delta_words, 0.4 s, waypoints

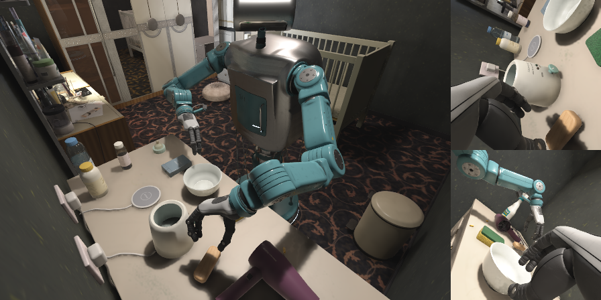R -117 496 647, 13 87 -47, 23 -49 -84, 32, tips 15 23 124, 21 70 125, 4 70 125. L -51 491 293, -22 91 -34, 88 3 -47, 47, tips 15 -16 124, 21 -78 125, 4 -78 125. Camera 1417, -2 61 79, 100 3 0

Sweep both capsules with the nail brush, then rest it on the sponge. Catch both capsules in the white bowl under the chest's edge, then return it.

R right 0 close 1i500499500m500500500 L left 6 down 20 near 2 tipnear 2 cw 1 tipright 1 open 1t500500500i500500500m500500500
